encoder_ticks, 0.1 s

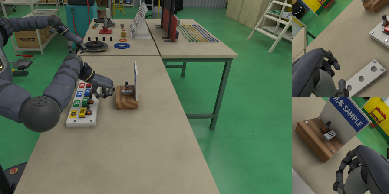R joints 77 38 -85 119 41 -80 73, 521 -77 95, 6 1 -100, 98 16 6, 1, tips 18 34 106, 18 56 109, 6 45 62, -10 42 56, -22 42 51. L joints 122 110 -119 126 80 -57 4, 401 419 123, 5 -1 -100, -96 26 -5, 14, tips 17 -27 106, 18 -67 108, 7 -44 74, -10 -40 66, -21 -39 60. Torso joints 653. Base. Camera 478 -925 621, 22 82 -52, 97 -24 3
2923,2480,1086,3398,2517,1143,2883,1,18,34,106,18,56,109,6,45,62,-10,42,56,-22,42,51,3431,3294,700,3482,2956,1399,2093,14,17,-27,106,18,-67,108,7,-44,74,-10,-40,66,-21,-39,60,653,0,0,2048

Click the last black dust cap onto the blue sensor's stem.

2921,2373,1075,3383,2495,1077,2945,0,20,50,98,22,40,98,6,45,62,-11,42,57,-21,42,51,3430,3294,698,3482,2956,1400,2093,13,17,-27,106,17,-67,108,7,-44,73,-10,-40,66,-21,-39,60,654,0,0,2048
